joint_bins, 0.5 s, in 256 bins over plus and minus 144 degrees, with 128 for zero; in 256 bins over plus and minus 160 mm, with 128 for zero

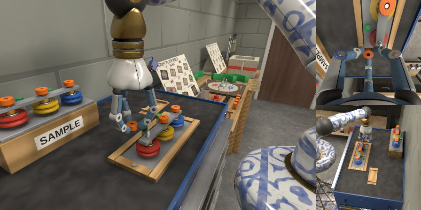R joints 36 45 82 106 -47 73 -89, 461 149 88, 1 0 -100, -86 51 0, 22, tips 0 -19 147, 17 10 146, -17 10 146. Torso joints 573. Base. Camera 236 433 295, 44 -80 -41, -87 -49 1

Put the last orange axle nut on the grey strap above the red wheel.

134 132 137 133 125 132 100 13 128 128 128 128 128 128 128 128 128 129 128 128 128
